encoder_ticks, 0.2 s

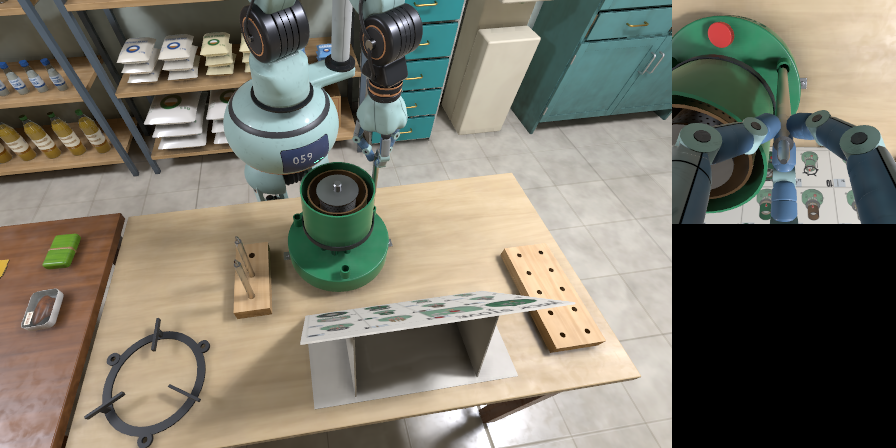R joints -9 7 132 -1 37 -28, 336 56 258, 0 0 -100, 79 62 0, 8, tips 0 -12 146, 10 5 146, -11 6 146. Torso joints 317. Base. Camera 778 -304 766, -52 30 -80, 51 86 -1
1940,2130,3548,2034,2465,1733,8,0,-12,146,10,5,146,-11,6,146,317,0,0,2048

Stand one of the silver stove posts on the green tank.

1943,2132,3548,2035,2464,1731,0,0,2,138,-9,-5,133,7,-4,134,317,0,0,2048
